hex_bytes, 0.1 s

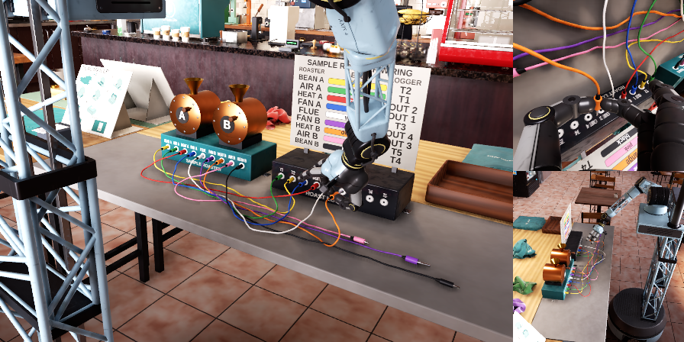R 224 501 1125, -10 79 60, -66 -51 56, 6, tips 0 -17 158, 30 94 177, 0 13 160, -30 94 177. Base. Camera 586, 1 36 93, 100 -3 0

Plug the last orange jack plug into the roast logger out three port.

7B07F78AB7CA8357BDFFF800800800800800800800800800800800800800800800
